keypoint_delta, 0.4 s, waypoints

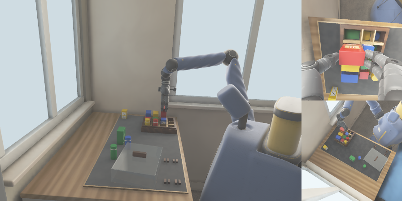R 124 514 1499, 0 100 0, -4 0 -100, 65, tips 0 -44 176, 15 43 178, -15 43 178. Base. Camera 672, 1 30 95, 100 -4 0

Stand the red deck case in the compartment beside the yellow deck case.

R501528500497500485499500515t500515497i500488498m500488498 B500500500
